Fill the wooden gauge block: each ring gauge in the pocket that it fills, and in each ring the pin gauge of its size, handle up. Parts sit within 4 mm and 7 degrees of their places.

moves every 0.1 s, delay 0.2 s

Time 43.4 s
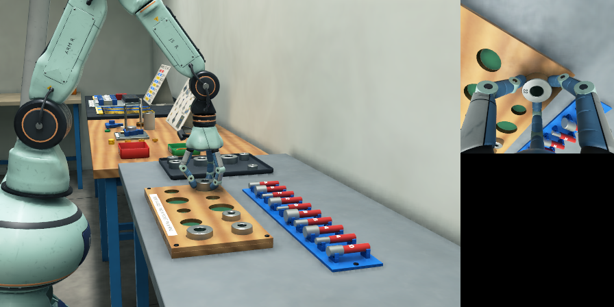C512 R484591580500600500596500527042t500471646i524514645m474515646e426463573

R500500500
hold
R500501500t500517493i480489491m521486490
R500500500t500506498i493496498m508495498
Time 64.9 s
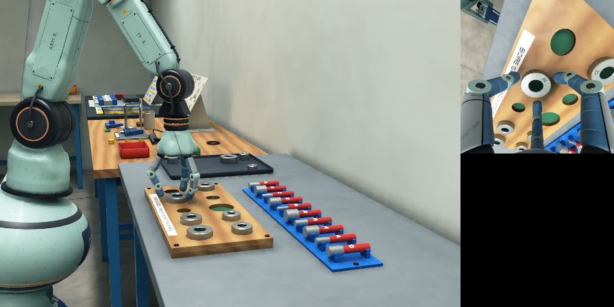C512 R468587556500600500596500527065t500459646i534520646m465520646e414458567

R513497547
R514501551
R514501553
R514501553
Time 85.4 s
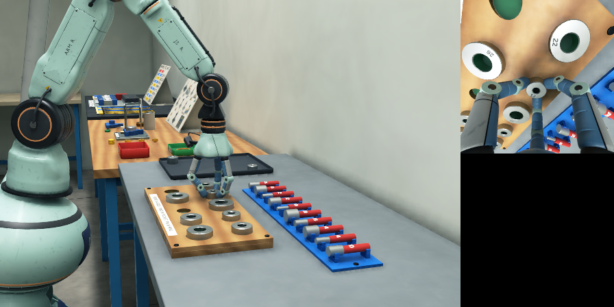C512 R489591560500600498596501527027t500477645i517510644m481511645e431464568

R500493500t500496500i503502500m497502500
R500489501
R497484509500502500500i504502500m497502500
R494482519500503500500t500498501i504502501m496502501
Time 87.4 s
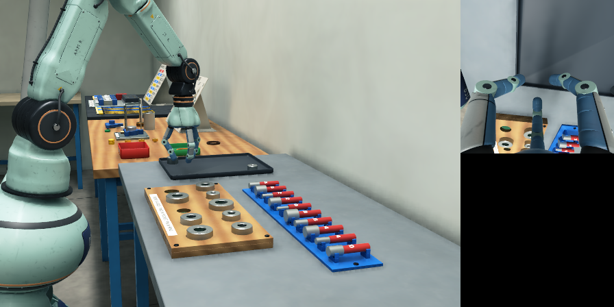C512 R466584634500600498599500488047t500469646i527515646m473516646e421463588

R484502550501508500500
R484502549502507500500
R487501542501506500500
R490501535501505500500
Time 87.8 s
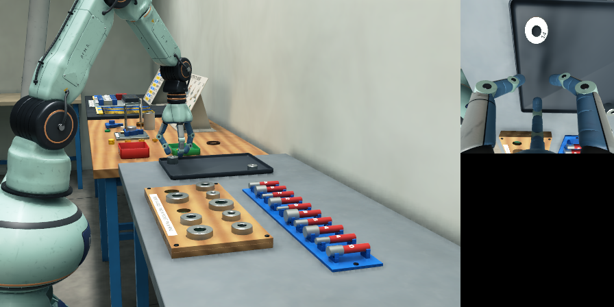C512 R458584656500600499597499476047t500469646i527515646m473516646e422468599

R492501525501504500500
R495500515501503500500
R498500507
hold
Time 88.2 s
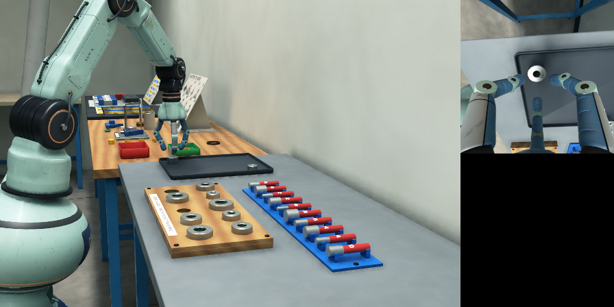C512 R453585672500600499595499468047t500469646i527515646m473516646e422472608

hold
hold
hold
hold
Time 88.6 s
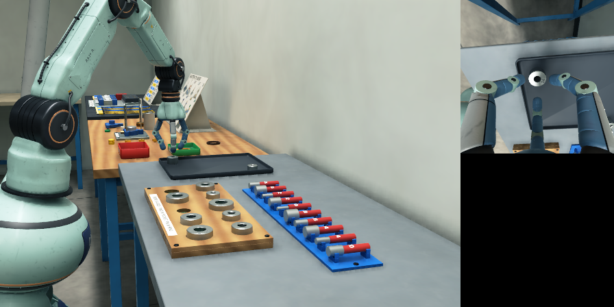C512 R453585673500600500594500467047t500469646i527515646m473516646e422472609

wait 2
R500504500
R500510501
R500515501
R500517500
R500515500
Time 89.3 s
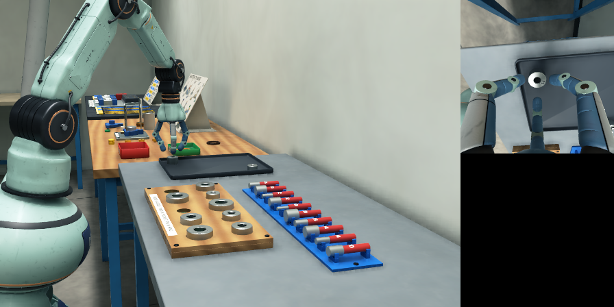C512 R453587674500600500594500467047t500469646i527515646m473516646e422473610

R500512500
hold
hold
R500500500
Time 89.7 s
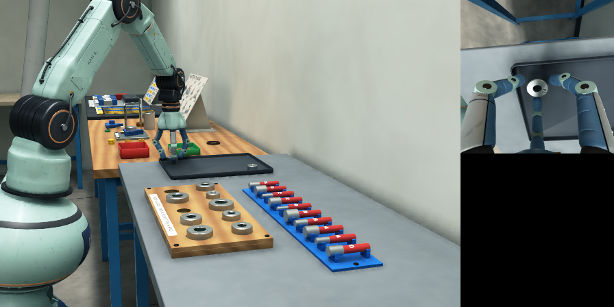C512 R453594674500600500594500467047t500469646i527515646m473516646e424476613

hold
Rt500505500i496498500m504497500
Rt500502500i498499500m502498500
R500501500t500510497i487493495m513492495
Rt500504500i497498500m504498500
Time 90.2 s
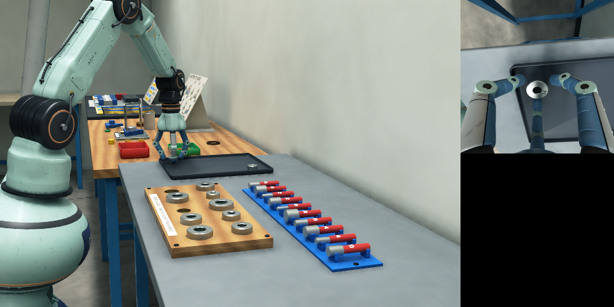C512 R453594674500600500594500467045t500470646i526515646m474515646e424476613

R500501500i498499501m498501501
R500500500t500504499i493496498m508496498
Rt500515493i480489490m521488489
R500499500t500517492i478488487m523487487
R500497500t500515493i480489489m520489489
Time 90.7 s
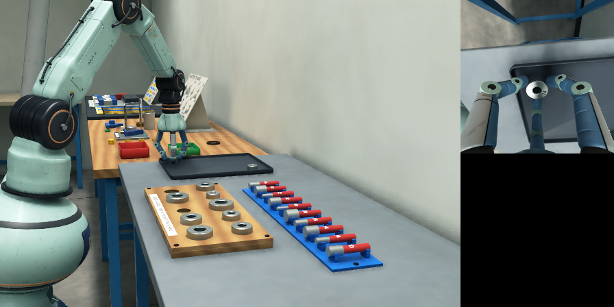C512 R453594674500600500594500467034t500475646i521512646m478512646e424476613

R500493500t500515493i479489488m521489489
R500487499t500516493m521489488
R501479492500498500500i478488488m522488488
R502475482500497500500t500518491i476487486m524487486
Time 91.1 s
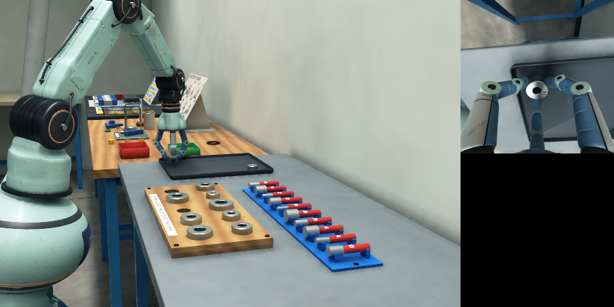C512 R453593674500600500594500467031t500476645i520511645m479511645e424475612

R503482466500494501500t500520490i474486483m527486484
R505493452500492501500t500522489i472484481m529485482
R506498445500491500500
R505499444499490500500
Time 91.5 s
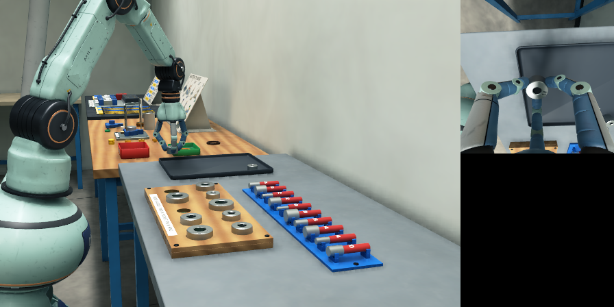C512 R454584665500600500596500472031t500477645i520511645m480511645e421469604

R505499445499490500500i471485481
R505499445499491500500
R506499445499491500500
R506499445499490500500
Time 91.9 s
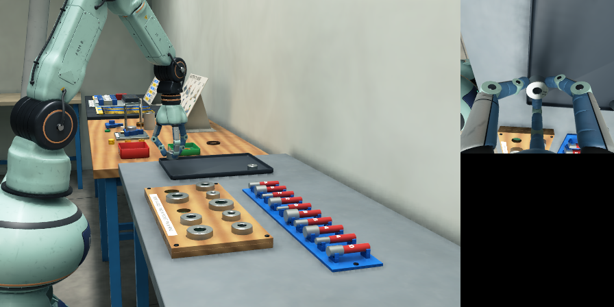C512 R456584641500600501599500487030t500477645i520511645m480511645e418462589

R505499445499490500500
R505499445499490500500
R506499444499491500500
R506499444499491500500
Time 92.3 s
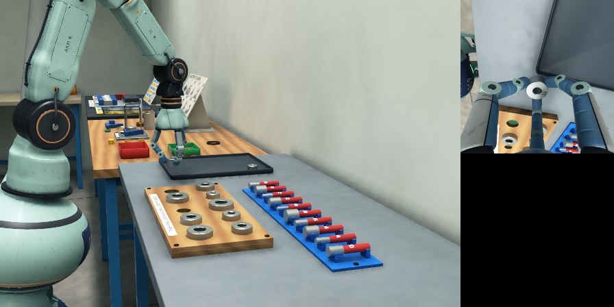C512 R459583617500600501600500501030t500477645i520511645m480511645e412458577

R506499445499490500500
R506499446498490500500
R505499451498492500500
R504499458499493500500
